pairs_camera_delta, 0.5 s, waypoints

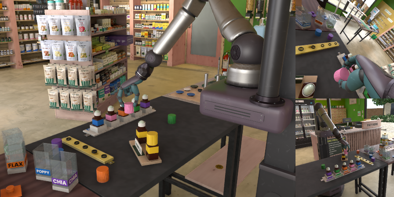R -84 25 1297, 2 95 30, -99 -3 17, 36, tips 15 23 124, 24 73 125, 7 73 125, -10 42 56, -22 42 51. Base. Camera 582, 0 -95 -30

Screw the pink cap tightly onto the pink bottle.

position x=+0 y=-8 z=+5 rotation rx=-0.4 ry=-60.1 rz=-17.9 grip=-15 thumb thumb_x=+0 thumb_y=+9 thumb_z=-2 index index_x=-1 index_y=-5 index_z=-1 middle middle_x=+0 middle_y=-5 middle_z=-1 ring ring_x=+0 ring_y=+0 ring_z=+0 little little_x=+1 little_y=-1 little_z=+0 | base forward=+0 left=+0 turn_left=+0.0
